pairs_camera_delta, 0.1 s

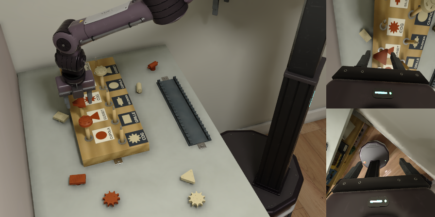R 233 -415 1598, 0 73 69, 48 -60 64, 110. L -273 -22 1291, -7 57 82, 95 -22 23, 59. Base. Camera 1788, 0 -72 -69

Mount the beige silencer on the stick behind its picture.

R: position x=+0 y=+0 z=+0 | L: position x=+0 y=-6 z=-6 | base forward=+0 left=+0 turn_left=+0.0
